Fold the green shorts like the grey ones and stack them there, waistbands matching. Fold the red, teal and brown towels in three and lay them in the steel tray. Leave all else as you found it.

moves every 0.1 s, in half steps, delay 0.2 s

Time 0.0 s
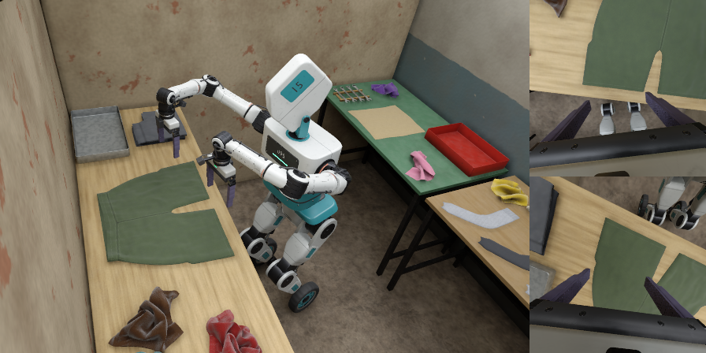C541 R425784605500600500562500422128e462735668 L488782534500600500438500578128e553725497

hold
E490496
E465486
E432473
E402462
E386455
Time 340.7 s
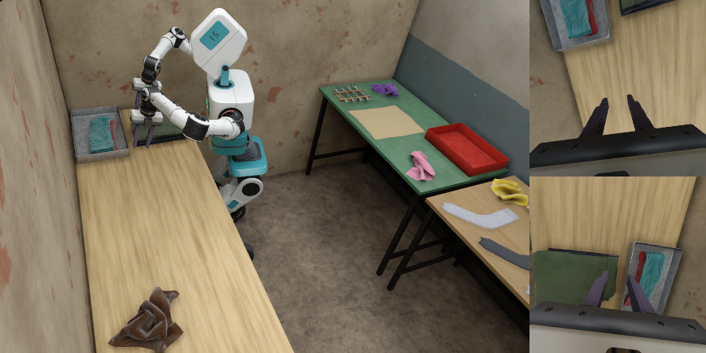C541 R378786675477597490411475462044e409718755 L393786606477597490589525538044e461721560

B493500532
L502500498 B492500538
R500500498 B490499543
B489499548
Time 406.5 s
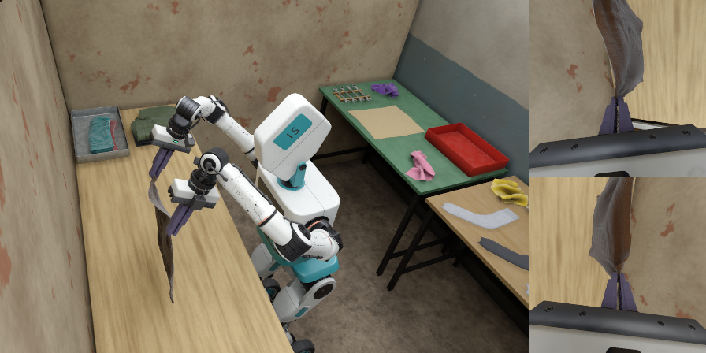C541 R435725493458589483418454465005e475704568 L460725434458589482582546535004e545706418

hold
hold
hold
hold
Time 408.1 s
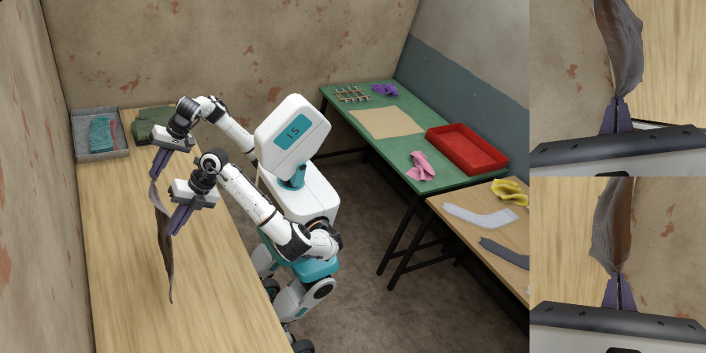C541 R435725493458589482418455465005e475704568 L460725434458589482582546535004e545706418

hold
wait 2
R492506499 L493506495
R484512497499500502500 L488514488499500502500
R475524493498500504500 L478524480498500504500
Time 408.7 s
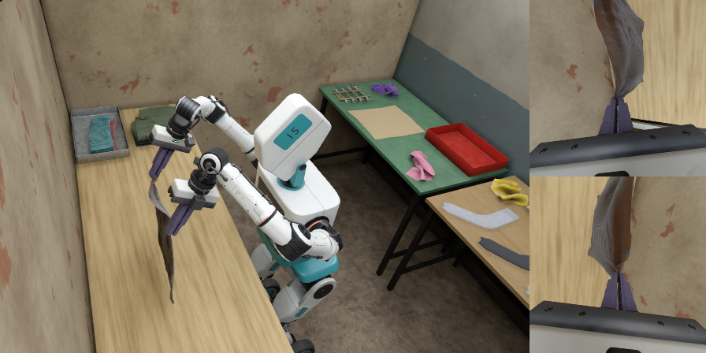C541 R435725493458589482418455465005e475704568 L460725434458589482582546535004e545706418

R469532491498500506500 L475532476498500506500
R468544488497500507500e486516513 L473544477498500506500e504520476
R472554490498500506500e484518517 L475554483499500506500e505522474
R479560493498500504500 L481560488498500506500e505526472
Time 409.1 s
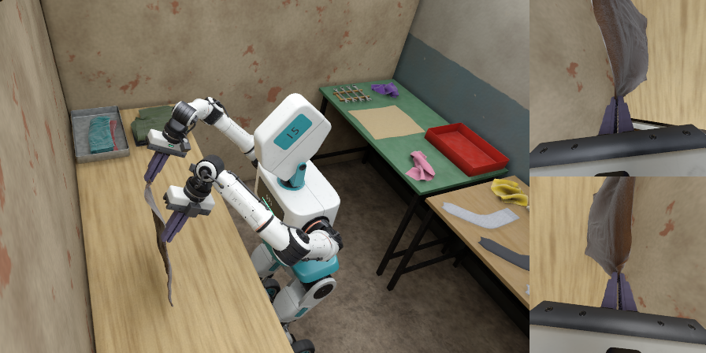C541 R430730491456588481419452465005e473706569 L456730430456588481581548534004e544709415

R486562496498500504500 L488562493498500504500e505526474
R504560502500500500500 L502560501
R520556509 L519556510502500496500
R535546515502500494500 L537548516502500494500
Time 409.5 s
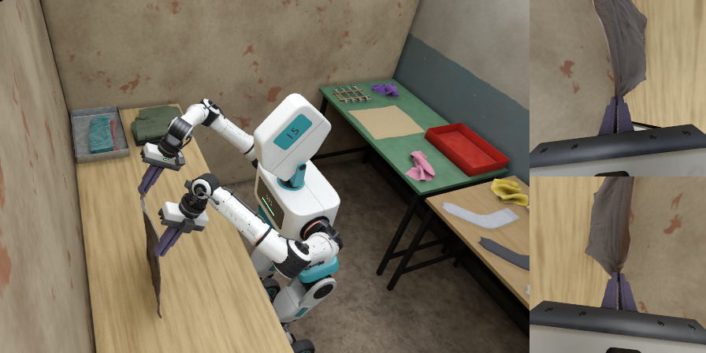C541 R425743490453586480421449466005e469711573 L452743427453586480579551533004e545715410

R545538521503500493500 L546538520503500493500
R553532523504500491500 L553530523504500491500
R555530524504500491500 L555528524504500491500e522502485
R553530523504500491500 L553530523504500491500e521502487
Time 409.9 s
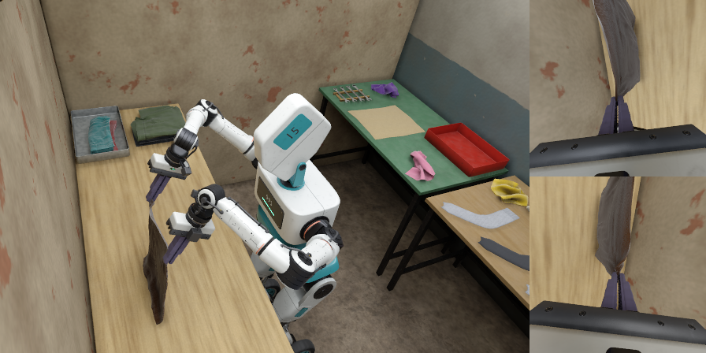C541 R432754493456588481420452465005e467714578 L459754430456588481581548534004e549719404

R551532522504500491500 L551534522505500489500e518506488
R550536521505500489500 L550536521505500489500e516508487
R548540520505500489500 L548538520504500491500
R546542520504500491500 L546542520504500491500
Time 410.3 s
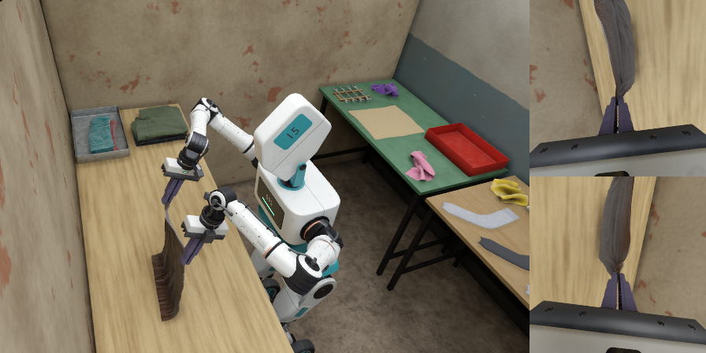C541 R444761498461591484417458464005e467715582 L470761435462591483584542535004e553720401

R546542520504500491500e499506513 L546544520505500489500
R546544520505500489500e500504511 L546544520505500489500
R544544519505500489500 L546544520505500489500
R544544519505500489500 L544544519505500489500
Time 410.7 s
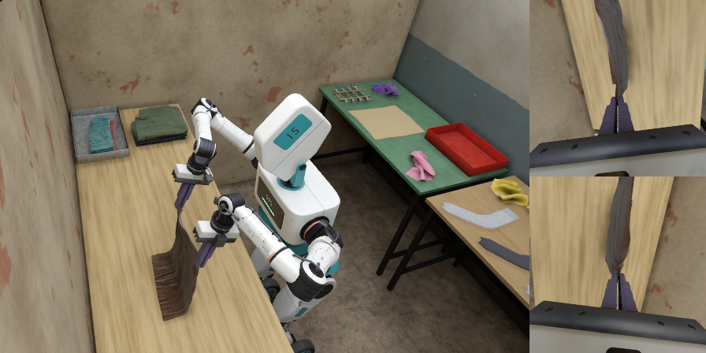C541 R454770502468594486414465463005e467717585 L481770440468594486586535537004e556722398

R544544519505500489500 L544544519505500489500
R546544520505500489500 L544542519505500489500
R546542520505500489500 L544542519505500489500
R544542519505500489500 L544544519505500489500e508508492
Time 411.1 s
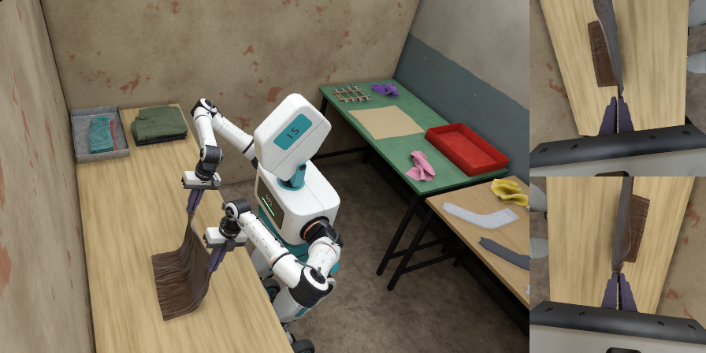C541 R463778506474596489412472462005e466719587 L490779443474596489588528538004e558726396

R544544519505500489500 L544544519505500489500
R544544519506500487500 L546542520505500489500
R544544519506500487500 L544544519506500487500
R544544519506500487500e494512499 L545544517506500487500
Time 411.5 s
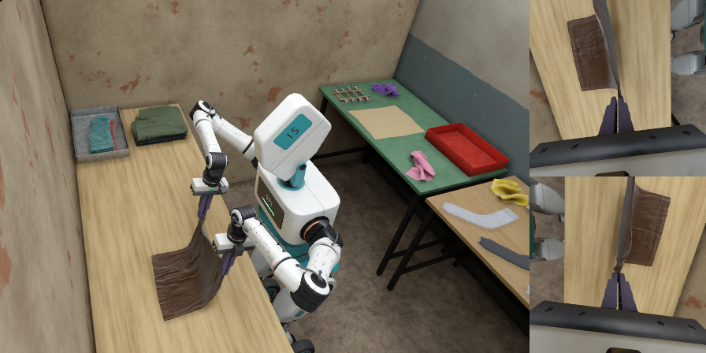C541 R474789511482598493410481462005e464722587 L501789448483598492590519538004e559728394

R544544519506500487500e494510498 L544544519506500487500
R540540517505500489500 L540540517505500489500
R535536515505498489500 L535536515505500489500
R526526511504500491500 L528528512504500491500
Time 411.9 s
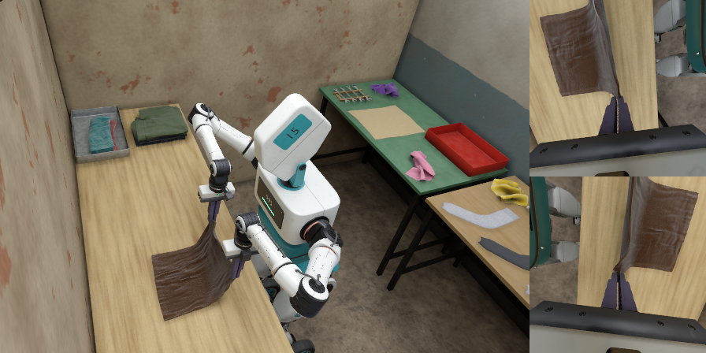C541 R484799515492600497408491461005e463725587 L511799452492600496592509539004e559732393

R518518508502500494500 L518518508502500494500
R509508504 L509508504
hold
R500500500
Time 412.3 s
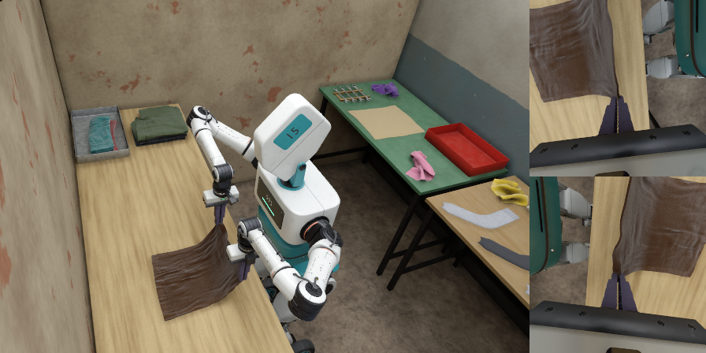C541 R490805518498600500408498461005e461728586 L517806455498600499592502539004e558735392

hold
hold
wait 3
R493500495 L493500495
R487500490 L486500487501500498500
